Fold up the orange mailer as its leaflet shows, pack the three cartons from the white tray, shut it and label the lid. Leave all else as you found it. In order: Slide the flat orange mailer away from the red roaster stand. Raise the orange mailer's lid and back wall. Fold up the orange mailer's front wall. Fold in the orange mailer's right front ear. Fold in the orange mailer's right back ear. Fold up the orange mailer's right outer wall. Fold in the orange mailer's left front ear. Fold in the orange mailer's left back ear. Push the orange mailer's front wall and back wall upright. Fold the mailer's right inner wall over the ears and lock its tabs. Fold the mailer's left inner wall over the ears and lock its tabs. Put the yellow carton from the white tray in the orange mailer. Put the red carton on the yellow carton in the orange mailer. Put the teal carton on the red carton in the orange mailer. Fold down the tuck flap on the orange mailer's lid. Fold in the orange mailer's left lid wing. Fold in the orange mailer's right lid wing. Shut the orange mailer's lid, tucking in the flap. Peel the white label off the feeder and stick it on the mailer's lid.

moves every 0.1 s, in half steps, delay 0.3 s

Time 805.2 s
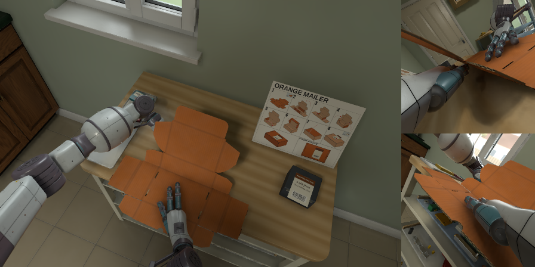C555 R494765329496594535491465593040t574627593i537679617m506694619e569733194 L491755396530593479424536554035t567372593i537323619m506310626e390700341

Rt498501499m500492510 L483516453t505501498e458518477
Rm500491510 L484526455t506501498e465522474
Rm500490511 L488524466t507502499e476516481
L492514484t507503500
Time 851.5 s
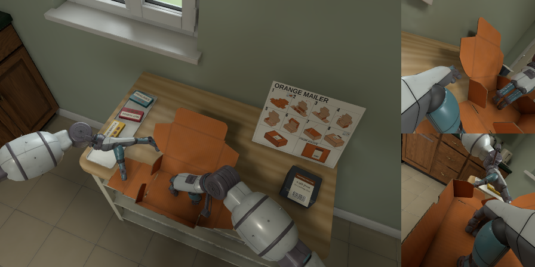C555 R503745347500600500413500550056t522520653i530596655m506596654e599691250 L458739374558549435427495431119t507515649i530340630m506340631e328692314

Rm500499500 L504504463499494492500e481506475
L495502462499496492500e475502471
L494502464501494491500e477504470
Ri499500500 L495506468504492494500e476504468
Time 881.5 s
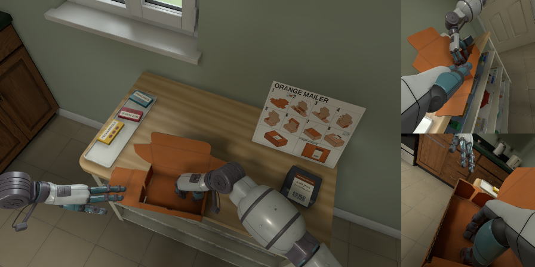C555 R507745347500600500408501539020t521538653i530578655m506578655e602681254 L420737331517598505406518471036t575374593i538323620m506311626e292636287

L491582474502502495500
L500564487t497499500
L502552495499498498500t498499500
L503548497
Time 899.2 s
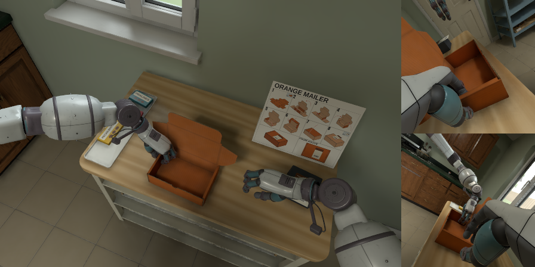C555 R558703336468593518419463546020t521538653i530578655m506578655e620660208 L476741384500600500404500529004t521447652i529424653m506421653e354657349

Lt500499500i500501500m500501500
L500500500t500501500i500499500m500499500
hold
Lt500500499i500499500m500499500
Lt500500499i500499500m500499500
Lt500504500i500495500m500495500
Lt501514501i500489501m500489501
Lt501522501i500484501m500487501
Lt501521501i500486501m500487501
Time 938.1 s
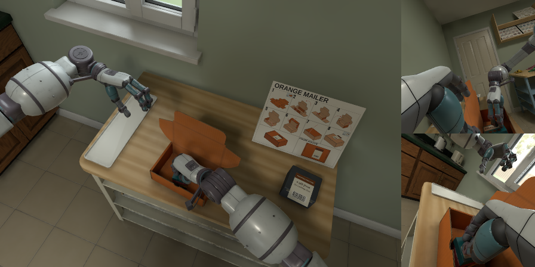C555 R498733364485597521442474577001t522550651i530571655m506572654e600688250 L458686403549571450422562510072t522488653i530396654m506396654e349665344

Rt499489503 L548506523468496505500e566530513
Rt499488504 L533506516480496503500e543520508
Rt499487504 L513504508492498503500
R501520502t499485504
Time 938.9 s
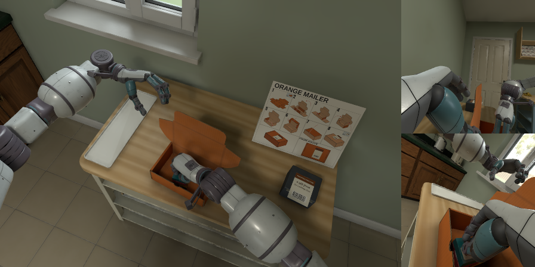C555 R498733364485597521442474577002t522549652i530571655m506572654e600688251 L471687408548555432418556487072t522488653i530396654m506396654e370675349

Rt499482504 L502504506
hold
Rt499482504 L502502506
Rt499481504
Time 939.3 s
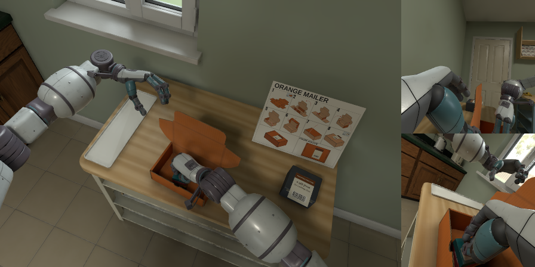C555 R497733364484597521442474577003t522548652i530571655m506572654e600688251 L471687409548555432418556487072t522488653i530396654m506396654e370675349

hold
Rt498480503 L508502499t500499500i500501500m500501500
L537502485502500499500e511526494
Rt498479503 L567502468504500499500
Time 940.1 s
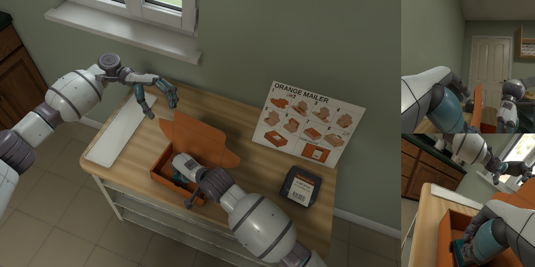C555 R497733364485597521442474577005t521546652i530571655m506572654e600688251 L481688404549556433419557488070t522488653i530397654m506397654e372679348

Rt499478504 L545502471516498492500e500512494
L510504480527498486500e478516486
L491500486533500484500e469514485
Rt498478503 L490502484535500484500e469514485
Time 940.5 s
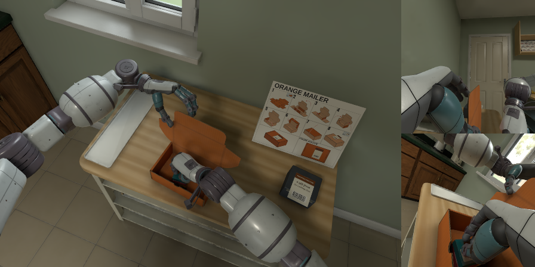C555 R497733365484596521442474577005t522546653i530571655m506572654e600688251 L497688395549558436420559492070t522487653i530397654m506397654e377682348

Rt498478503 L494502483535500484500
Rt498477503 L494502483533500486500
L494506483533500486500
L491508482535502485500
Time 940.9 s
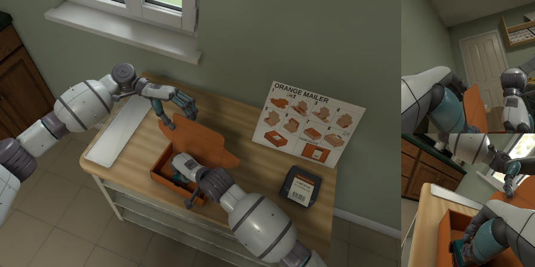C555 R497733365484596521442474577006t521545653i530571655m506572654e600688251 L496688392557566452428569508070t522487653i530397654m506397654e372686345

L491510482533502486500t497499500
L493510481533502486500t496500500i501502500e474516480
L493512481535502485500t494500500i501503501e474516480
Rt499478504 L493512481535502485500e476520479
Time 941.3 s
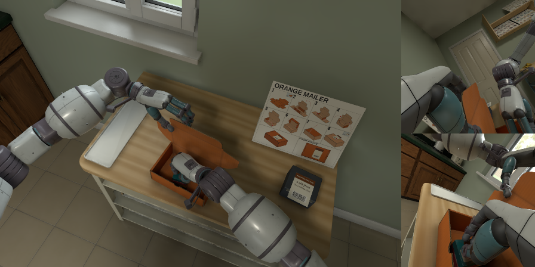C555 R497733365484596521442474577006t521545653i530571655m506572654e600688251 L495688389564570468434572523070t524487653i529396654m506397654e365689341

L496514482535504485500t492501500e479522478
L497516484535504485500t492501500i502504500e481522477
L497518486536502487500t491501500e482522474
L498520488538502487500e484524474
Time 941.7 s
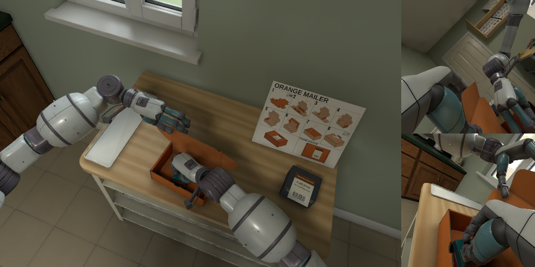C555 R497733365484596521442473577006t521545653i530571655m506572654e600688251 L492689384573567487443570543070t525486653i529396655m506397654e359693336

Rt499479504 L500522494537502485500t491502499e491526475
L499524498535504485500t491503499
Rt499479503 L503528501535504485500i502501500
L504534505535502485500t493505499
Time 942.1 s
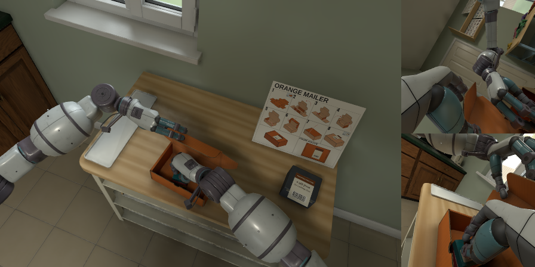C555 R497732365484596522442473577006t521545653i530571655m506572654e600688251 L491692382580560505450562561067t523485654i529398655m506397654e354698330

L505546507532502489500t494506499
L505554509523502492500t497507499i502500500e509528482
L509552514500502500500t499507500e515512499
L512544521480502509500t501506500
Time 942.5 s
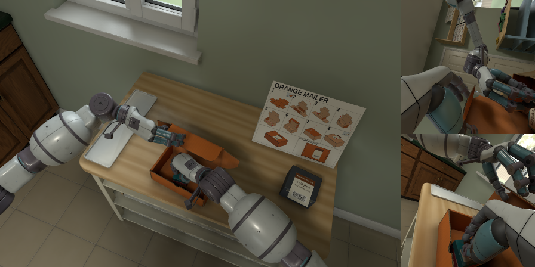C555 R497733364484596521442473577005t521546653i530571655m506572654e600688251 L491696382586547518457550575065t517483653i530398655m506397654e353705324

L510526518482502510500t503504500i500501500
Rt500479503 L505514509493500505500t504500501i499500500
Lt504499501i498499500
Lt504498501m501502500
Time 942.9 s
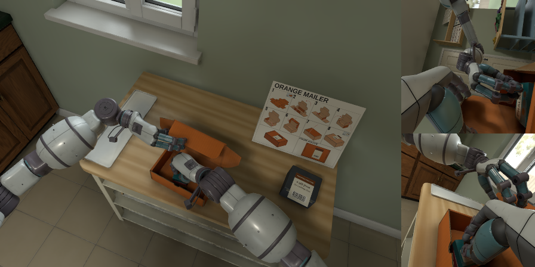C555 R497732365485596521442474577006t521545653i530571655m506572654e600688251 L493705384586548516457551575072t516489653i532398655m505396654e356708323

Rt499480504 Lt502496500i499502500m501501500
L504506505497500503500t501494500i500505500m501502500
L508512512486500507500
L511518519473500514500t500501500i500498500
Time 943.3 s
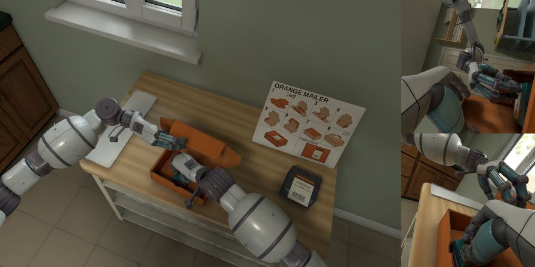C555 R497733365485596521442474577006t522545653i530571655m506572654e600688251 L493706384586549516457552574072t521488654i530397655m505395654e357708324

L512522521465500516500
Rt499480503 L512520521464498517500i499495500m500503500e522480526
L512518521464498517500i500498500e520478527
Rt499481503 L512516521465500516500i500500499m500504500
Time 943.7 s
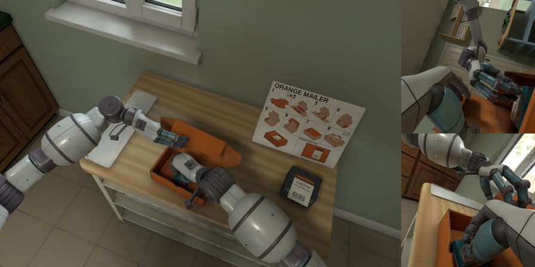C555 R497732364485596521442474577006t522545653i530571655m506572654e600688251 L494708386583556508454558567067t522485653i530399655m506395654e359707326

L511516519465500516500i500501500m500505500
L511514519467498516500
L509512514479498512500m500506500
hold
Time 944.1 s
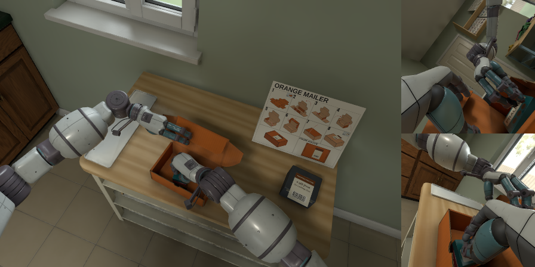C555 R497732364485596521442474577006t521545653i530571655m506572654e600688251 L495711389576565492447568550071t521487653i530397654m506394655e364703331

hold
hold
Lm500504499
L499504503502500499500
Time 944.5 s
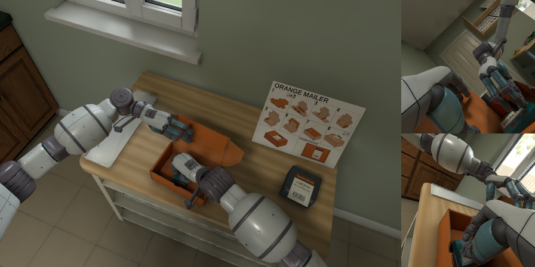C555 R497732364485596521442474577006t522545653i530571655m506572654e600688251 L497712391572568484443571541070t521487653i530397655m506397655e368701334

Rt499482503 L485496495513500495500
L470486487525500491500e453500481
L462480484528500488500
L459478485524500489500m499502500
L451472500506500498500m499501500
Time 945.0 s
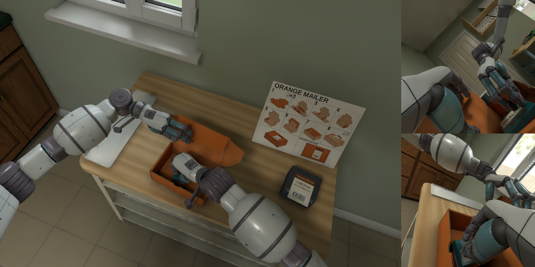C555 R497732364484596521442474577006t522545653i530571655m506572654e600688251 L495711390573567487444570545069t521487653i530397655m506398654e366702333

L442464521485500505500
L436460529474500509500e470460513
L434462530472500512500m500500499e471456514
L432462541475502513500m500499500e485456522
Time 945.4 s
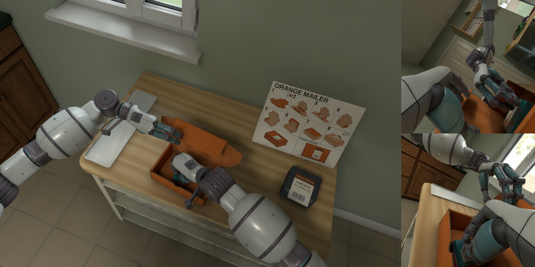C555 R497733364485596521442474577006t521545653i530571655m506572654e600688251 L486706387577564497448565554069t521487653i530397655m506399654e355701329

L433466551477506512500m500498501e502456529
L434468559477508514500e512454534
L439470562478506516500e520454538
Rt499483503 L464482559480500516500e527462535
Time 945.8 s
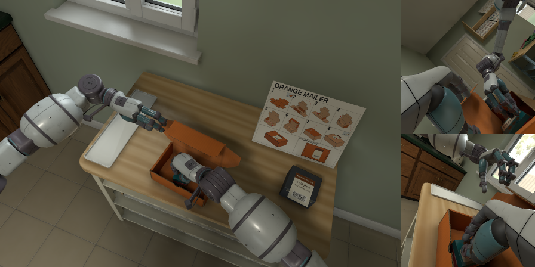C555 R497732364485596521442474577006t522545653i530571655m506572654e600688251 L471697393571568484442570542069t521487653i530397655m505399654e350692332

L496496554479494514500e537474532
L537514551482488515500e546488528
L570528548484480514500e549496525
L584534547484476514500
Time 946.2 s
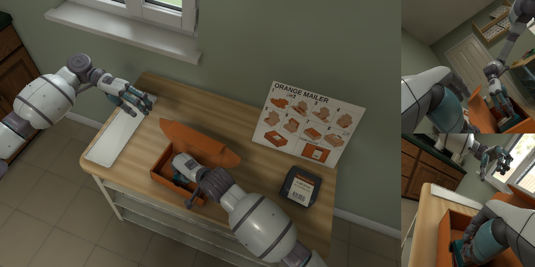C555 R497732364485597521442474577006t522545653i530571655m506572654e600688251 L458691405564572471436570533069t521487653i530397655m505397655e354683339

Rt499483503 L579530544486478514500
L550520529493486509500
hold
Rt498483503 L501504504500496500500
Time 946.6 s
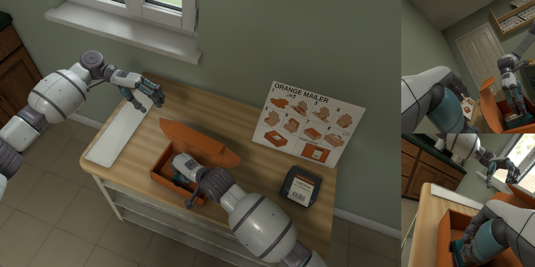C555 R497733364485597521442474577006t522545653i530571655m506572654e600688251 L469695415560573468427566514069t521487653i530397655m505397655e365681345

L501502502
hold
hold
hold
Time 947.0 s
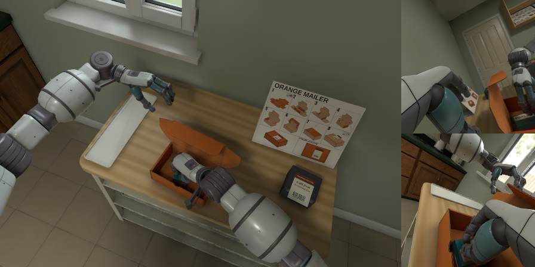C555 R498733364485597521442474577006t522545653i530571655m506572654e600688251 L476697419559575468423564507069t521487653i530397655m505397655e369681346

Rt498484503 L501504502
hold
hold
L503504503
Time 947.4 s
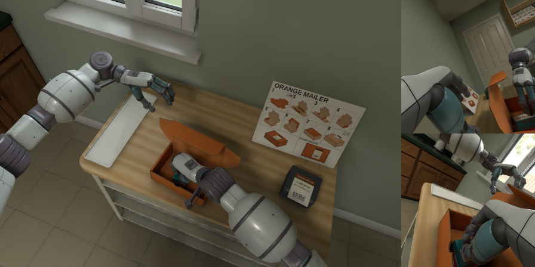C555 R497733364485597521442474577006t522545653i530571655m506572654e600688251 L476697419559574469423564507069t521487653i530397655m505397655e369682346

hold
hold
L532522482
L561540464e507526491
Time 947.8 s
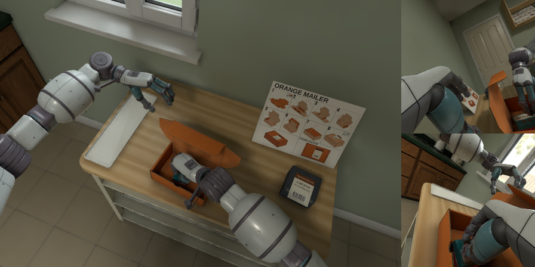C555 R497733364485597521442474577006t521545653i530571655m506572654e600688251 L476697418559574469423564507069t521487653i530397655m505397655e369682346

L557542452
Rt499484503 L535528454
Rt499484503 L506522451
L485516452497498499500
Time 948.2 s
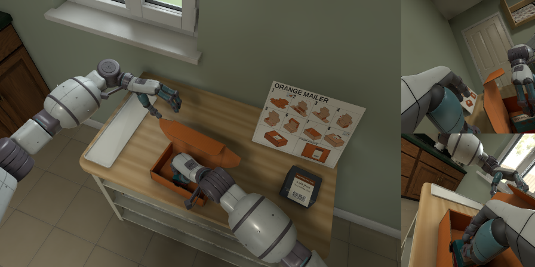C555 R497733364485597521442474577006t521545653i530571655m506572654e600688251 L484703413559574469423564507069t521487653i530397655m505397655e370685345

L476512457490488501500
L482514460482480502500e432508464
L490514472478478504500
L500514481476476504500
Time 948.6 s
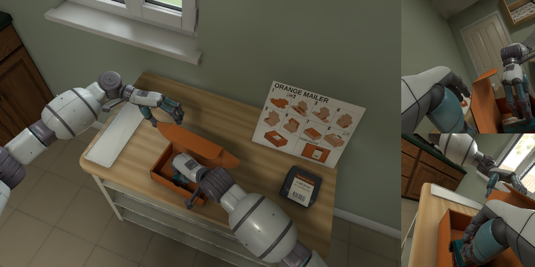C555 R497733364485597521442474577006t522545653i530571655m506572654e600688251 L484706402559574469423563505069t521487653i530397655m505397655e363690340

L505512485473476503500t503501500
L511510488473476503500
Rt498485503 L520508491475478500500t504501500
L527502493475480496500t504501500
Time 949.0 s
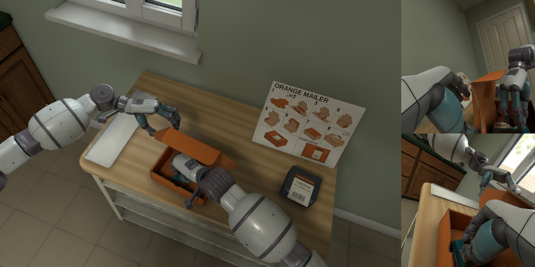C555 R497733364485597521442474577006t522545653i530571655m506572654e600688251 L483709396562571467422559481069t519486653i530397655m505397655e351691334

L540498494480486490500t504500500
L552492498486494486500e530526502
L560492507492500484500e551532507
L559492517498504484500e565534511
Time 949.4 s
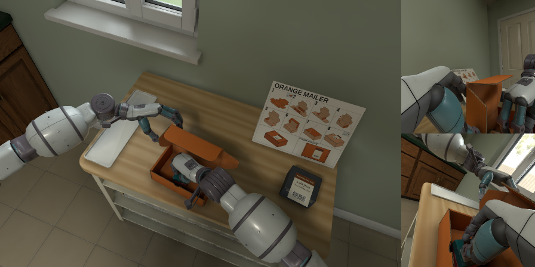C555 R497733364485597521442474577006t521545653i530571655m506572654e600688251 L487709394567565464426554459071t521489653i530397655m505397655e347691331

Rt499485503 L556498527505506485500t502496501e573532515
L551500531506506487500t502495501e572524517
L533502522504504492500t501494501
Lt500494500
